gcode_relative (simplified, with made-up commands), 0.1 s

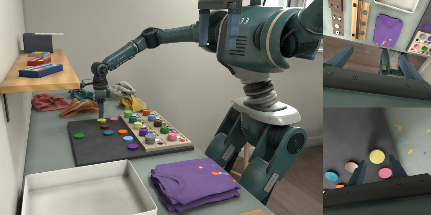R 523 -397 778, 0 0 -100, -21 -98 0, 55. L 367 303 1161, 0 0 -100, 0 -100 0, 110. Base. Camera 739 903 1213, -35 -89 -30, -93 36 2

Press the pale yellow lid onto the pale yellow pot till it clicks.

T1 G91 G1 X-0.3 Y0.2 Z-7.3
